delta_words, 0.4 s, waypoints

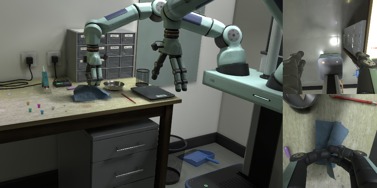R -223 461 1604, 0 100 0, 54 0 -84, 0, tips 0 -8 158, 15 3 160, -15 4 160. L 128 332 1290, 0 100 0, -54 0 84, 152, tips 0 92 177, 15 -91 178, -15 -91 178. Camera 532, 2 29 96, 100 -6 0

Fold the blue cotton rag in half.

R left 14 down 23 away 19t500504498i500498499m500496498 L right 0
